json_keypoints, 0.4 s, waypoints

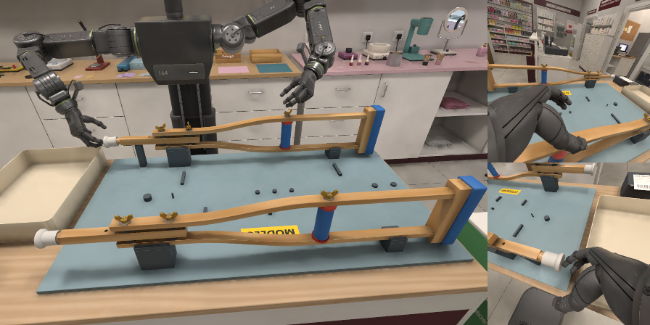R 357 -256 125, -41 57 -71, 86 -1 -51, 52, tips 12 7 104, 27 71 105, 5 72 105, -9 34 55, -19 34 49. L 389 361 243, 0 -76 -65, -100 -1 2, 61, tips 13 -2 104, 20 -76 106, 5 -76 105, -9 -34 55, -18 -32 50. Base. Camera 1207 176 551, -83 5 -55, 7 100 -1
{"right": {"points": [406.0, -324.3, 210.7, 325.8, -255.4, 143.5, 387.8, -256.2, 107.2], "thumb": [12.2, 7.0, 104.3], "index": [26.9, 71.0, 105.4], "middle": [5.4, 71.9, 105.3], "ring": [-8.7, 33.7, 55.2], "little": [-18.7, 33.7, 48.9]}, "left": {"points": [389.9, 452.7, 320.7, 348.9, 360.9, 243.7, 429.7, 361.5, 242.5], "thumb": [12.6, -2.4, 104.2], "index": [19.6, -75.8, 105.5], "middle": [5.1, -75.8, 105.2], "ring": [-8.5, -33.6, 55.4], "little": [-18.3, -32.5, 49.6]}, "base": [0.0, 0.0, 0.000]}

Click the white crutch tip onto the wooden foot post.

{"right": {"points": [405.3, -302.2, 212.2, 324.5, -233.7, 145.4, 386.8, -233.7, 109.0], "thumb": [12.3, 7.1, 104.3], "index": [24.6, 72.1, 105.4], "middle": [5.7, 71.9, 105.3], "ring": [-8.8, 33.7, 55.4], "little": [-18.5, 33.7, 48.9]}, "left": {"points": [389.8, 452.5, 320.4, 348.7, 360.5, 243.7, 429.8, 361.1, 242.4], "thumb": [12.7, -2.5, 104.2], "index": [19.6, -75.8, 105.6], "middle": [5.0, -75.9, 105.1], "ring": [-8.5, -33.6, 55.1], "little": [-17.3, -32.9, 49.0]}, "base": [0.0, -0.1, 0.000]}
